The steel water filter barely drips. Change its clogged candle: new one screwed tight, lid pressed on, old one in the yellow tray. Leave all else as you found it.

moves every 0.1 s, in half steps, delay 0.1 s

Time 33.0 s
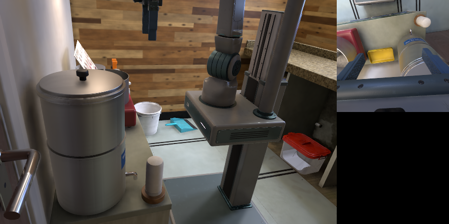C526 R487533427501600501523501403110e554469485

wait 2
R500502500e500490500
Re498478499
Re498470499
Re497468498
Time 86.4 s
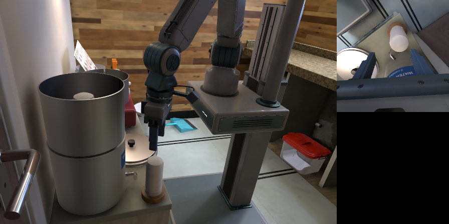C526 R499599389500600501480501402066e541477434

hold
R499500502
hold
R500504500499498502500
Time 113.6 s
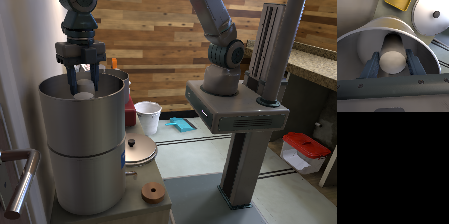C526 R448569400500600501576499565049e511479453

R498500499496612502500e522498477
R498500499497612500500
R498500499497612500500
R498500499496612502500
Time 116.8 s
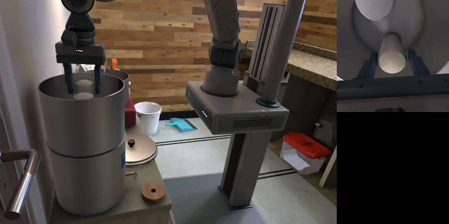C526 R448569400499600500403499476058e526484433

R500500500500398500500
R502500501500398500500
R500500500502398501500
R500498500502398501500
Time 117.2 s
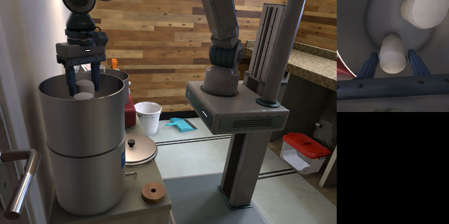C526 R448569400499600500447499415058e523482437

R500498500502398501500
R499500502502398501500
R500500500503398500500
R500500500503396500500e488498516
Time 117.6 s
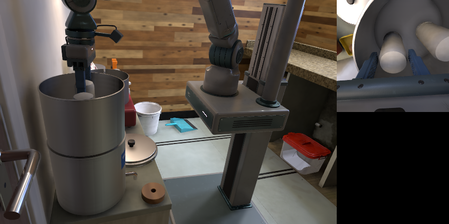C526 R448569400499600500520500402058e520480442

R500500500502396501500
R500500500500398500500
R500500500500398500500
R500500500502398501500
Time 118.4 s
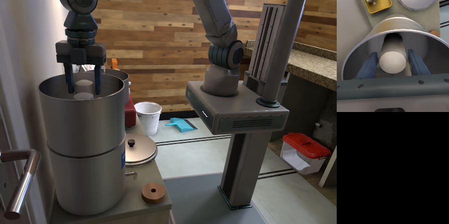C526 R448569399499600500598501517058e513479451

R500500500500440500500e494500505
R500500500
R501500498500498500500
hold
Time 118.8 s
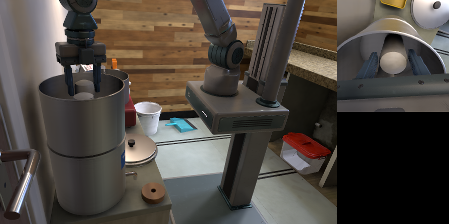C526 R448569399499600500580501559058e512479453

R499500502500508500460
R499500502500540500460
R502500501500576500460
R500500500498596499490
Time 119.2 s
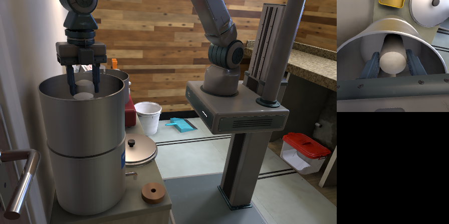C526 R448569400500600500587500549049e512479452

R500500500498600499490
R500500500498598499490
R500500500498598499500
R498500499498598499500
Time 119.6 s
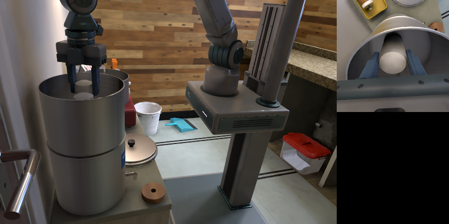C526 R448569400499600500598501479049e515479448

R498500499497598500500
R498500499497598500500e517504477
R498500499497598500500
R498500499496598499500
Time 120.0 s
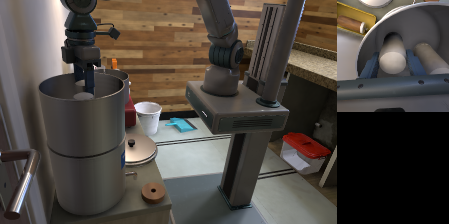C526 R448569400499600501559501419049e518480444

R498500499496598499500
R498500499496598499500
R497500500494600501500
R499500502496600502500
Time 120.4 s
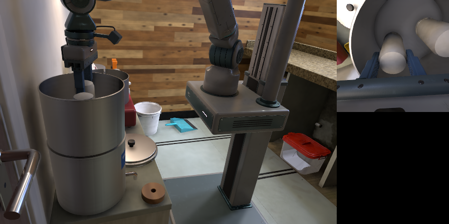C526 R448569400500600502489502401049e521481439

R499500502496596502500e518506479
R499500502496590502500
R499500502496582502500
R499500502496572502500
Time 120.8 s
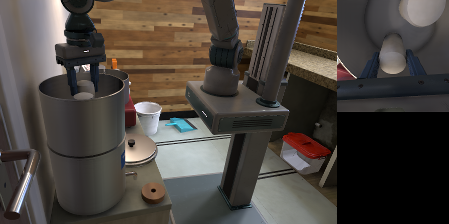C526 R448569399501600501427501432049e524483435

R499500502496560502500
R499500502498548503500
R500500500499540502500
R498500499499528502500
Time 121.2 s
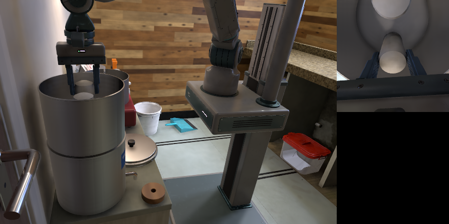C526 R448569400500600500405500467049e526484433

hold
hold
hold
hold
R500500500499506502511
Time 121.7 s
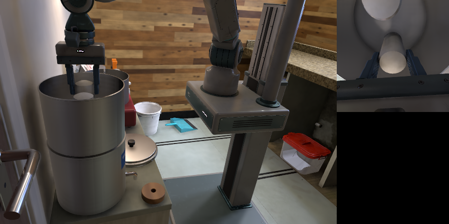C526 R448569400500600500403500477049e526485432

hold
R500500500
hold
R502486501
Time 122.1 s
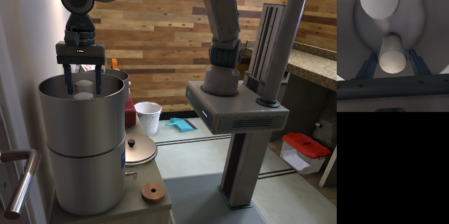C526 R448569400500600500402500479060e526484432

R502462504
R509440514500496500500
R518432526500488500500
R529440541500478500500
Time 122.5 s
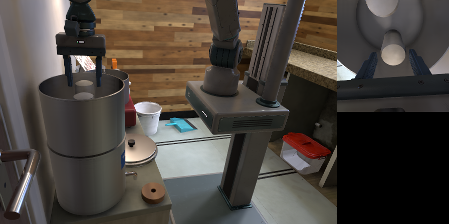C526 R449562401499600500402499479060e528482435

R537458557500468500500
R542478568500464500500e540454554
R544494572503462500500
R543510569503462500500
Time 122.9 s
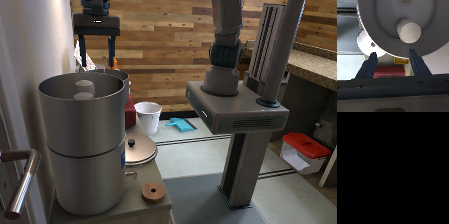C526 R456552412499600499409499458060e535471446

R543524566500462500500
R539540561500462500500
R534552555502464501500
R530562547503464500500
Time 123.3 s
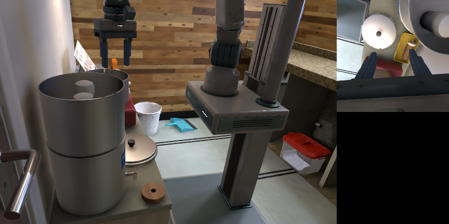C526 R465557427499600499425499434060e541464457

R526568539501462498500
R521574533500462500500
R517578527500462500500
R513580522502464501500
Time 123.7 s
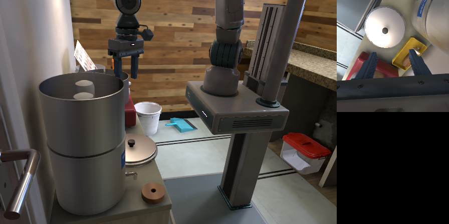C526 R471572436499600499446499416060e540464460

R510580520502464501500
R508582516500462500500
R506584512500462500500
R504584508502462501500
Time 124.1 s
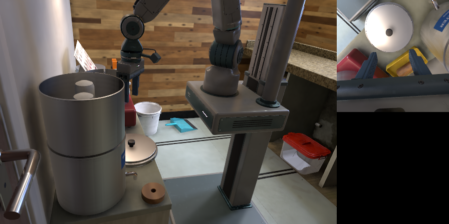C526 R473590440500600500472500404060e533467456

R504582508502462501500
R502582507500462500500
R502584504500462500500
R502578501500464500500
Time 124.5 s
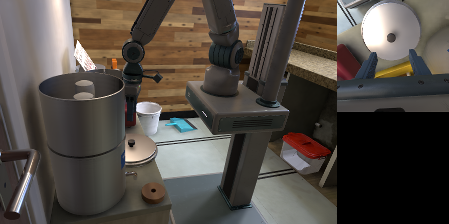C526 R474608442499600500500500400060e520474452

R500564500499464502500
R499542502499470502500
R499520502
R500504500
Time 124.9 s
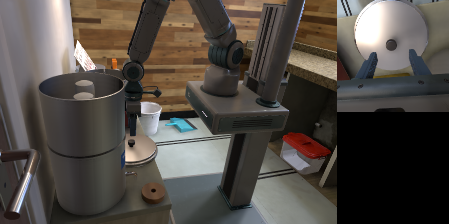C526 R474622442499600500526500403060e509482451

hold
hold
hold
R500524503501498498495
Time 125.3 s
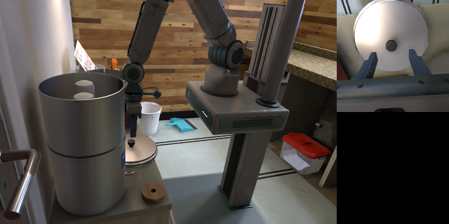C526 R474623442499600499527500404060e508482452

R498548506
R496560505501498498500
R496558502500498500500
R499546502500498500500
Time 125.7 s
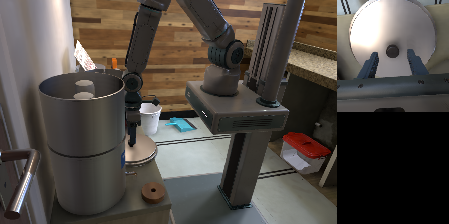C526 R474632443500600500529500404055e502488450

R502532501
R500516500
hold
hold
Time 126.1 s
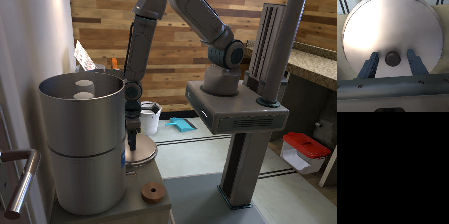C526 R474638443500600500529500404055e496494449

hold
R500500500500500500460
R500500500500500500460
R500500500500500500460
R502500501500500500490
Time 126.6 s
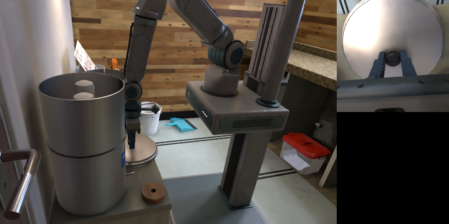C526 R474638443500600500529500404027e496494449

R502492501500500500490
R502478501500500500490
R502458504
R505438506
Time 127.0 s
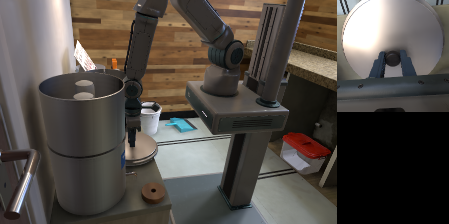C526 R474635443500600500529500404027e498493450

R508420509
R508406509e572434513
R507398508
R505394504
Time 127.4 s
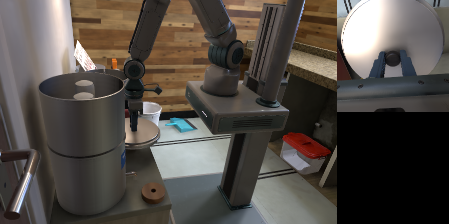C526 R475617445500600500529500404027e509480453

R503394502
R502394501
R500394500
R500394500
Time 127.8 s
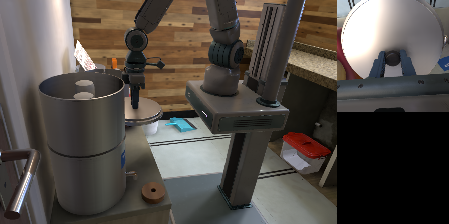C526 R476594445500600500529500404027e527468460

R499396502
R499396502
R498394499
R499394494
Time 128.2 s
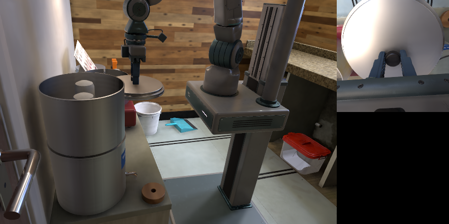C526 R476572445500600500529500404027e540460471

R493400482
R485406467
R474422444
R467446423
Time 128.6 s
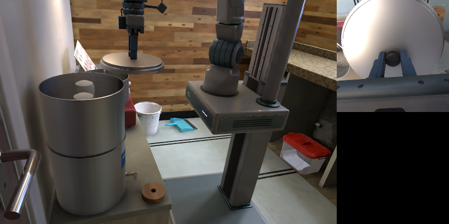C526 R473550440500600501529501404027e546458478

R459470410
R457488404
R457496404e457530426
R457500404e457536426
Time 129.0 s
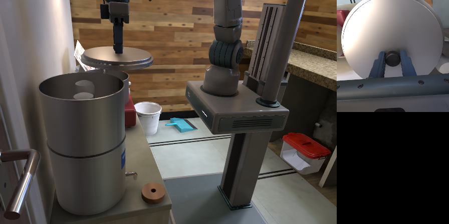C526 R465545421501600501529501404027e539462467

R457500404e455542430
R457500404e454546431
R459506410e455550437
R465516420e457550444
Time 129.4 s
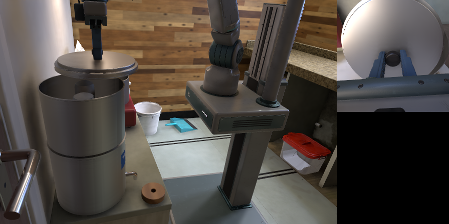C526 R456545399500600501529501404027e529471451

R474524441e468542459
R487528468e483526475
R494522488
hold
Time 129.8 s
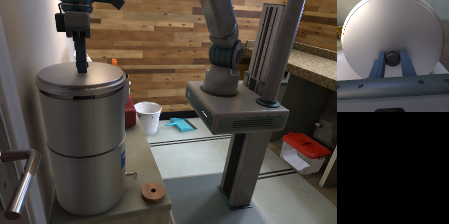C526 R451551389500600501529501404027e522480441

hold
hold
R500502503497500500500
R500506503
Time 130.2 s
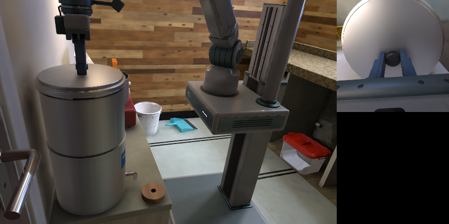C526 R451551389500600500529500404027e522480441

R500508503
R500510500
R500510500
R499510502
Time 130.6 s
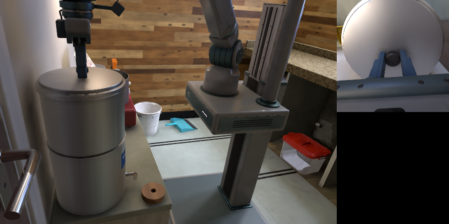C526 R451553389500600500529500404027e522480441

R500510503
R500512500
R500514500
R500516500
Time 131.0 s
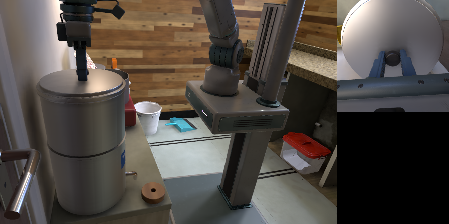C526 R451555389499600499529500404027e521480441

R500518500
R499520502
hold
hold
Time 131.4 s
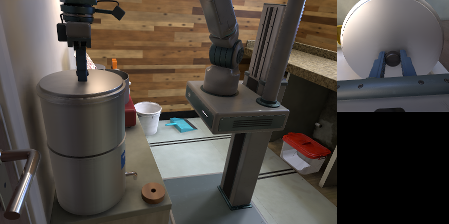C526 R451555389499600499529499404027e521480441

R500514503
R500510503
R500506503
R500504503
R500502503
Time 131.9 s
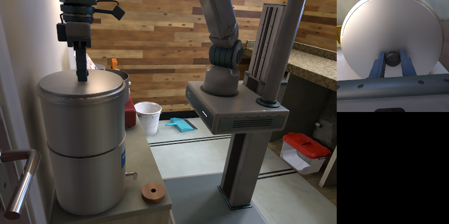C526 R451555389500600499529499404027e522480441

hold
hold
R500498500500500500500
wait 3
R499500502500500500540
R499500502500500500540
R500500500500500500540
R500500500500500500510
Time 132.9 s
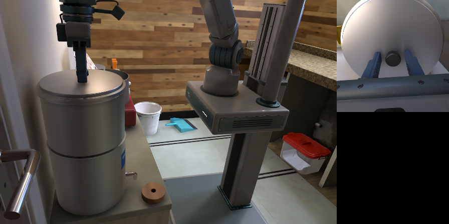C526 R451555389500600499529499404060e521480441

R502492501
R500472503
R509452504
R526434509
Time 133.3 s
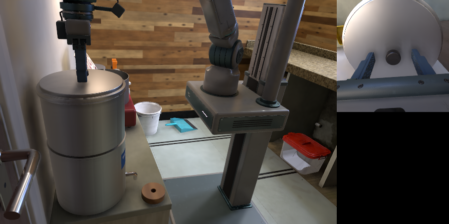C526 R451551389500600499529499404070e522479442

R547432514
R568448523
R583472526
R590488526
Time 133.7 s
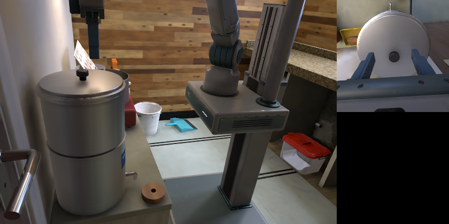C526 R463539393499600499529499404070e533469451

R581496525
R565500520
R542500514501500498500
R521500505
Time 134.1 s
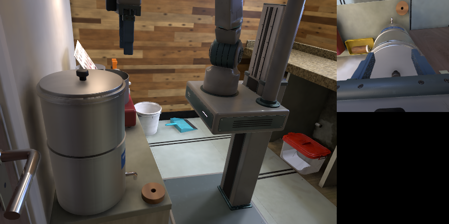C526 R477538397499600499529499404070e541464458

R504500501
hold
hold
hold
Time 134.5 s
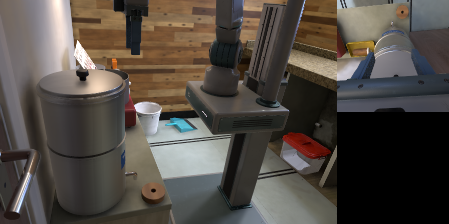C526 R480538398500600499529499404070e542463460

hold
hold
hold
hold
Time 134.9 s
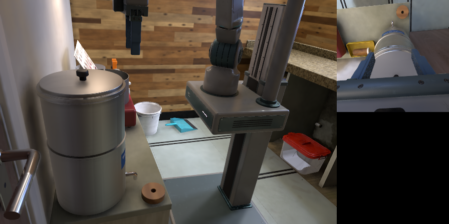C526 R480538398500600499529499404070e542463459

hold
hold
hold
hold
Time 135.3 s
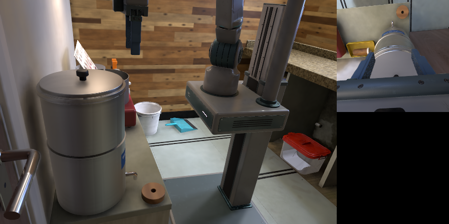C526 R480538398500600499529499404070e542463459

done
